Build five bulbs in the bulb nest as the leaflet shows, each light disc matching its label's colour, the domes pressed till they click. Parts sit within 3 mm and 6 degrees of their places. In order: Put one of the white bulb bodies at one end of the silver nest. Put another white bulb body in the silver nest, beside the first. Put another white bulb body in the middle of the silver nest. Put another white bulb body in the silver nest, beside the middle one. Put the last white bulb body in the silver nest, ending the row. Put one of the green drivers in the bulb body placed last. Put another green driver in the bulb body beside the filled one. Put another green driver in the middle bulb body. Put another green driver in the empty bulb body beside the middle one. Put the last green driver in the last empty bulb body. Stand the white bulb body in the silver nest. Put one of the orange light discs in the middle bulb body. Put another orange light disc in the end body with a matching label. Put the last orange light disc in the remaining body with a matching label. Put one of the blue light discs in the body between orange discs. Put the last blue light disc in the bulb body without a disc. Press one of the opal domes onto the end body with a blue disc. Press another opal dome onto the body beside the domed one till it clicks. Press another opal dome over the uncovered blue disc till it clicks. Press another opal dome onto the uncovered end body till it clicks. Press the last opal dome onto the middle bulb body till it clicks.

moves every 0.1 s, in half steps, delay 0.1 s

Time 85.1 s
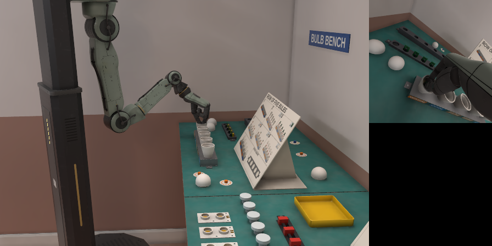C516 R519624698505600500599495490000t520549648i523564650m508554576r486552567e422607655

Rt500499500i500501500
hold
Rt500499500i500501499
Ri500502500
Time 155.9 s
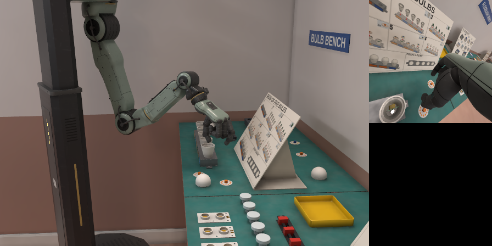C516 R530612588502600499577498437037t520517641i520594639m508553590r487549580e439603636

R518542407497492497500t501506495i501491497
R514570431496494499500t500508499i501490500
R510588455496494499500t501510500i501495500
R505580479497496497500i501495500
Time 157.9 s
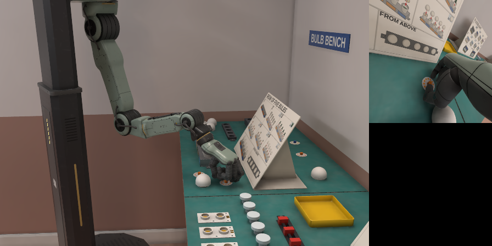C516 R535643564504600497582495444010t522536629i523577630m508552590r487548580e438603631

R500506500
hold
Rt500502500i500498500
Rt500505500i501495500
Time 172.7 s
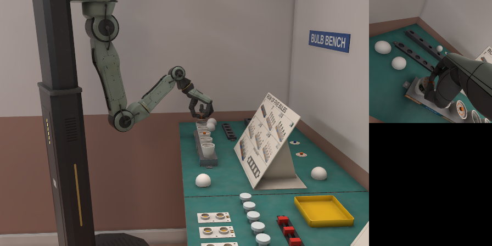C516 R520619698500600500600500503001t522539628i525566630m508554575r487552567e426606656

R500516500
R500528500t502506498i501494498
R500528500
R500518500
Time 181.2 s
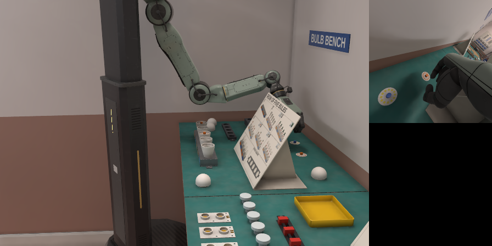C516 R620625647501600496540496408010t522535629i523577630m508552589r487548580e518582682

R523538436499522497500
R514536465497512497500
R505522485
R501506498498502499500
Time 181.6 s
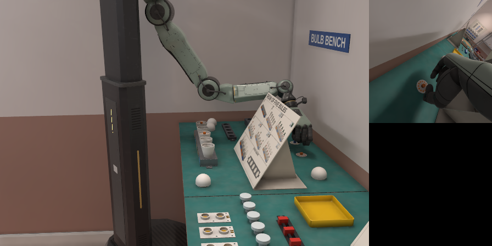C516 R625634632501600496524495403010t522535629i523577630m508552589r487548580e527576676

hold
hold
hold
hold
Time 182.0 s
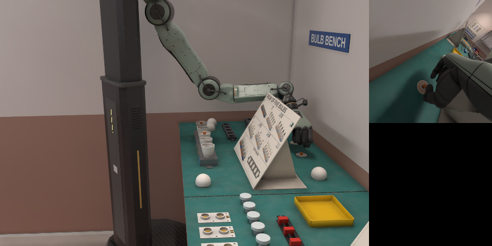C516 R625634632501600495523495403010t522535629i523577630m508552589r487548580e528576676

R503514499
R504530499
R503538499
R500536500
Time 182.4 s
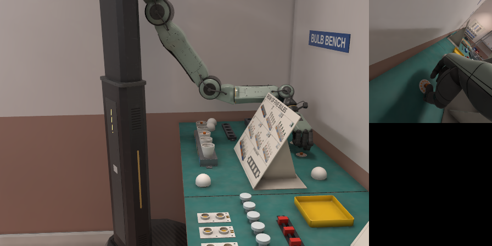C516 R625639632501600495523495403010t522535629i523577630m508552589r487548580e529575676

R498528499
R499518502
R499510502
R500504500
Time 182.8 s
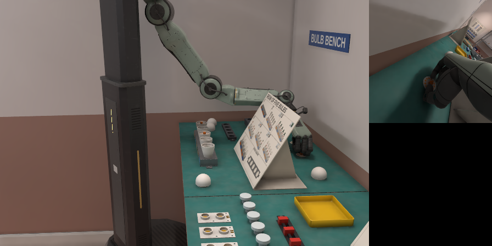C516 R625644632501600495523495403010t522536629i523577630m508552589r487548580e529575676

hold
Rt500501500i500499500
Rt500505500i500495500
hold
Ri501495500
Ri501495500
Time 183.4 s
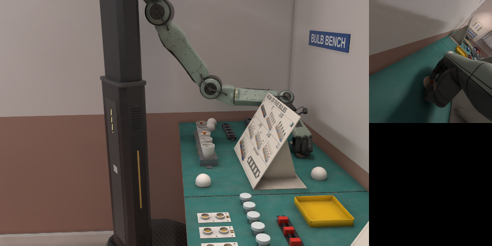C516 R625644632501600495523495403005t522539628i524574630m508552589r487548580e529575676

Rt500498500i501495500
Rt500496500i500495500
Ri500498500
Rt500502500i500499499r500500499
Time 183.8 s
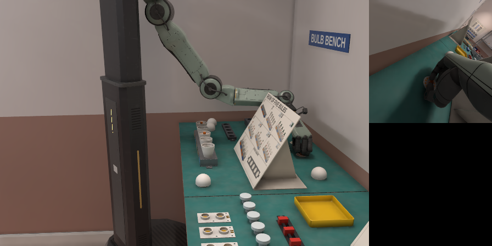C516 R625644632501600495523495403002t522539628i525568631m508552589r487548580e529575676

Rt501505499i501498498m500500497r500500497
Rt501507498i501496497m500500496r500500496
hold
Rt500505498i500495498m500500496r500500496
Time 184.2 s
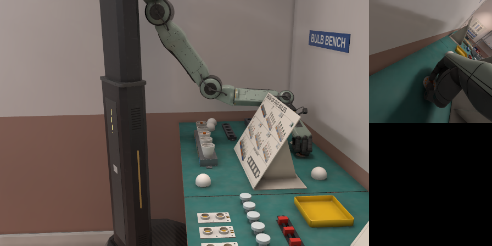C516 R625644632501600495523495403001t523540628i525568630m508552587r487548577e529575676

Rm500500496
Ri501495498m500500496r500500497
R499498502m500500496r500501497
R495488509500498500500
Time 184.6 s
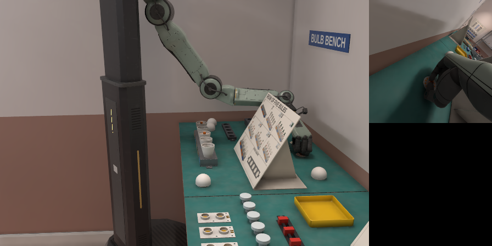C516 R625644632501600495523495403000t522540628i525567630m508552582r487548573e529575676

R487476519500496500500t501506498m500500496r500501497
R470468538500494500500
R456466559502492501500m500501497r500501497
R447464573502488501500
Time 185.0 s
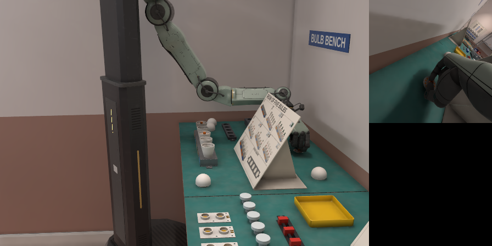C516 R622640636501600495526494404000t522541628i525568630m508552577r487550570e524578678

R442458579502488501500
R439458583501488503500i501494497m500501499r499502499
R441458583501486503500
R441458583501486503500
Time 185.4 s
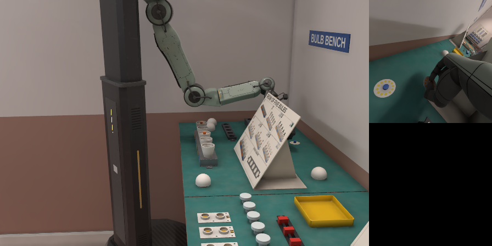C516 R610631653502600496534495406001t522541628i525568630m508554576r487551568e508586684

R440456581501488503500
R434454572501486503500
R428450560503482503500
R422452528503474503500
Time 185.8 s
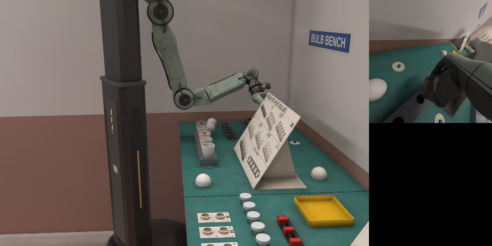C516 R596621671503600496544495410001t522541628i525568630m508554575r486552567e495590688

R418456497503468503500
R419464476503464503500
R423474465501462503500
R426486457501462503500
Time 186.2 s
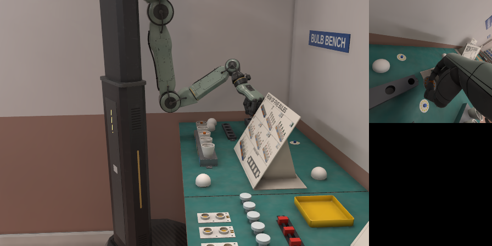C516 R579611672502600498564497423001t522541628i525568630m508554575r486552567e478592685

R427496453499464502500
R433504455500468500500
R441508458500472500500
R444508461499474502500
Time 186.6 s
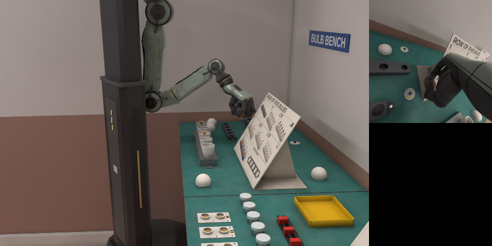C516 R563609663502600499583498444001t522541628i525568630m508554575r486552567e458591687

R449508465499476502500
R454510467500478500500
R454512467499480502500
R452512466499482502500
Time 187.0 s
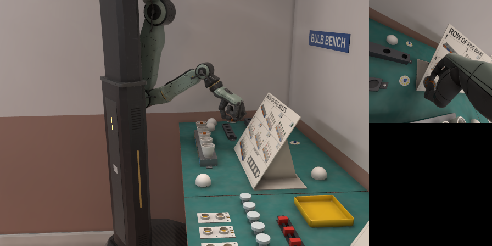C516 R551611655502600500592498460001t522541628i525568630m508554575r486552567e449589695

R452512466499480502500
R454512467499480502500
R454514467499480502500
R452514466499480502500
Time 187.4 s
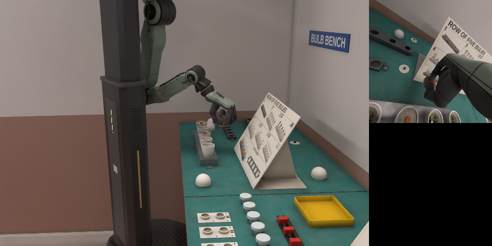C516 R541614647501600499597499475001t522541628i525568630m508554575r486552567e451588705

R452512466499480502500
R453512464499480502500
R453514464501478503500
R452514466501480504500
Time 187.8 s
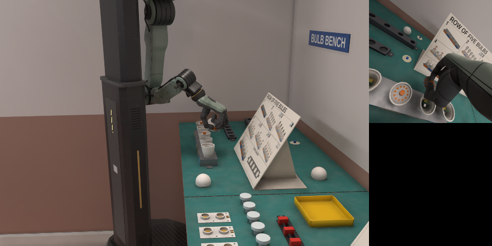C516 R530617640502600499600498490001t522541628i525568630m508554575r486552567e459589709

R459512471501484504500
R478506484499490502500
hold
hold
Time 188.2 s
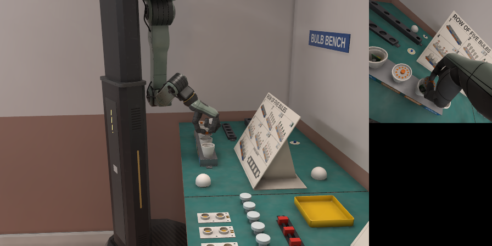C516 R522619634501600500600499503001t522541628i525568630m508554575r486552567e466590705

R500500500501500503500
hold
hold
R499514502
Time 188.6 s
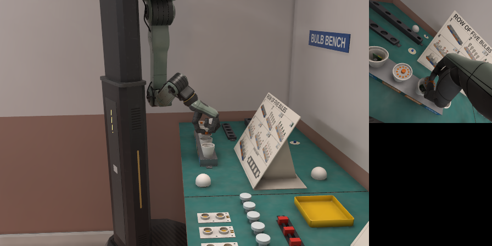C516 R522619634500600500600500503001t522541628i525568630m508554575r486552567e466590705

R497526503
R497526503
R500520500
R500510500
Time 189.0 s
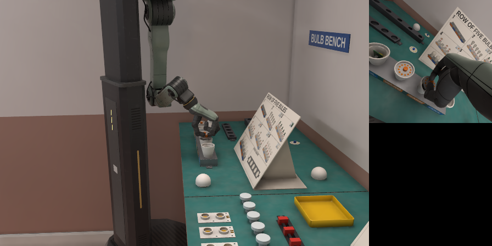C516 R522623634500600500600500503001t522541628i525568630m508554575r486552567e465590706

hold
R500500500
hold
Rt500504499i500495498
Rt500501499i500498499
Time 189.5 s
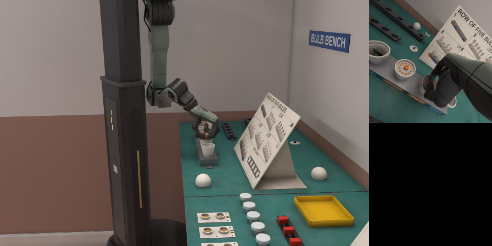C516 R522625634500600500600500503001t522541628i525568630m508554575r486552567e465590707

Rt500499500i500501500
hold
Rt500499500i500501500
Rt500499500i500501500
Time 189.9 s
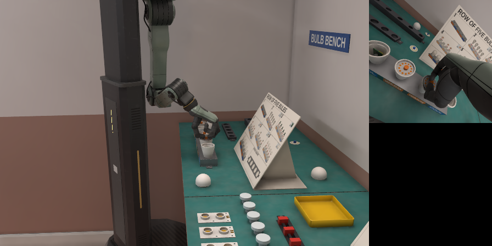C516 R522625634500600500600500503003t522540628i525569631m508554575r486552567e465590707

Rt500497500i500503500
Rt500496500i500504500
Rt500498500i499505500m500499506r500498505
Rt500501500m500497509r500499506
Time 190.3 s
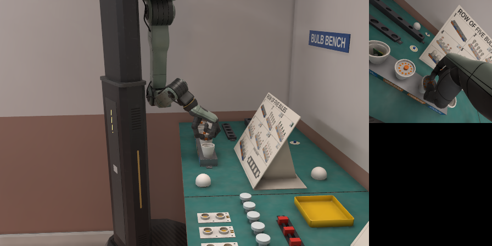C516 R522625634500600500600500503007t522537628i525571631m508554575r486552567e465590707

Rm500498509r500499506
Rm500500506r501499506
Rr501498504
hold
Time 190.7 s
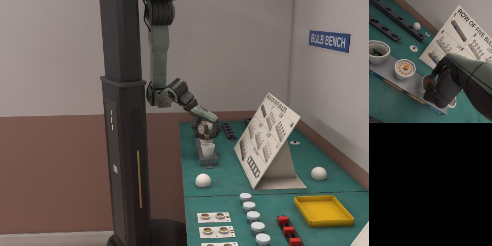C516 R522625634500600500600500503006t522538628i524574631m508552585r486550574e465590707

hold
R500478500500498500500t500498500i500503500m500500502r500500501
R502456505500496500500r500500502
R514442520501488498500i500502500m500500502
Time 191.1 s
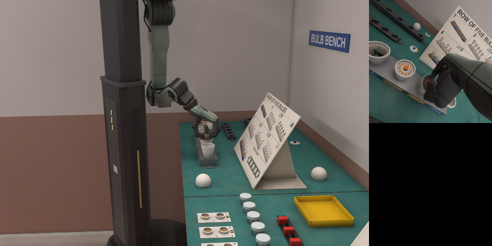C516 R522623634500600500600500504007t522538628i524575631m508552587r487549577e465590706

R528442540501482498500m500500502r500499502
R541472557501478498500
R552510569503474499500
R557530573503472497500
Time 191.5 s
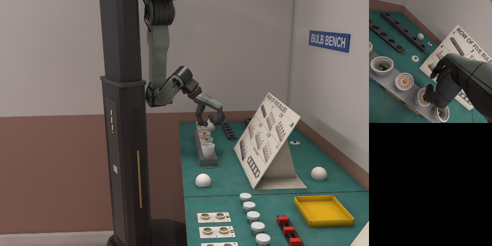C516 R527612642501600499599499516010t522536628i524577631m508552589r487548579e463590703

R558536569503470497500
R562538564503470497500
R568538560502470494500
R573538551502472494500
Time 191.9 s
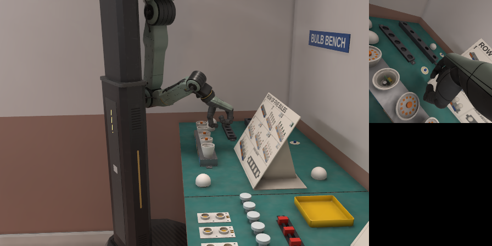C516 R541620658501600501593499537010t522536628i524577631m508552589r487548580e458590700

R578538542502474494500
R583536529504476495500
R579534515503480497500
R556534505501486496500
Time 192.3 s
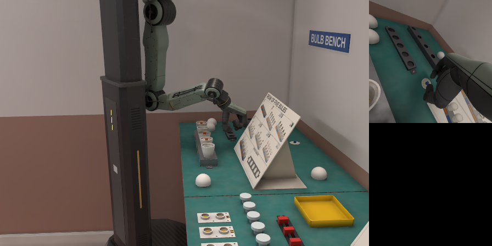C516 R558628667503600502583496555010t522536628i524577631m508552590r487548580e464592690

R527532501501492496500
R509520499
hold
hold
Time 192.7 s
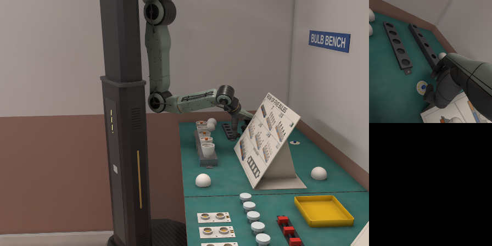C516 R566634668504600503579495561010t522536628i524577631m508552590r487548580e470592686

R498518499
R498534499
R500540500
R500536500
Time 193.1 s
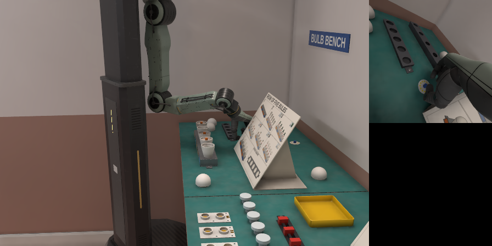C516 R565638668504600503579495561010t522536628i524577631m508552590r487548580e469592687

R500528500
R500518500
R500508500
hold
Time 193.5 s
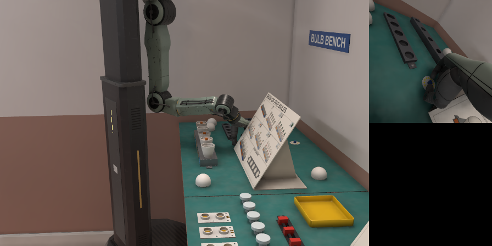C516 R565644668504600503579495561010t522536628i524577631m508552590r487548580e468592687

Rt500501501i500498500
Rt500504501i500495500
hold
R500502500t500503500i500495500
